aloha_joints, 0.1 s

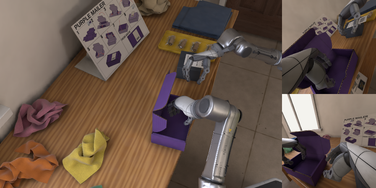R joints 31 47 -16 116 71 -60 46, 644 -171 892, -6 71 -70, 97 21 12, 30, tips 15 28 134, 25 73 135, 6 74 135, -11 75 131. L joints 49 25 -41 120 29 -96 42, 623 20 873, 11 0 -99, -89 45 -10, 43, tips 14 -21 134, 25 -80 136, 7 -81 136, -12 -81 131. Torso joints 585. Base. Camera 460 696 1832, 29 -57 -77, -90 -44 -1
[0.861, 0.434, -0.719, 2.086, 0.508, -1.676, 0.733, 0.42, 0.014, -0.021, 0.134, 0.025, -0.080, 0.136, 0.007, -0.081, 0.136, -0.012, -0.081, 0.131, 0.533, 0.819, -0.287, 2.033, 1.231, -1.041, 0.806, 0.28, 0.015, 0.028, 0.134, 0.025, 0.073, 0.135, 0.006, 0.074, 0.135, -0.011, 0.075, 0.131, 0.585, 0.000, 0.000, 0.000]

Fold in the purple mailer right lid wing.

[0.840, 0.428, -0.724, 2.023, 0.535, -1.622, 0.699, 0.46, 0.013, -0.018, 0.134, 0.025, -0.083, 0.136, 0.007, -0.084, 0.136, -0.012, -0.084, 0.131, 0.637, 0.758, -0.279, 1.801, 1.372, -1.031, 0.777, 0.29, 0.015, 0.028, 0.135, 0.025, 0.074, 0.136, 0.006, 0.074, 0.135, -0.011, 0.075, 0.131, 0.585, 0.000, 0.000, 0.000]
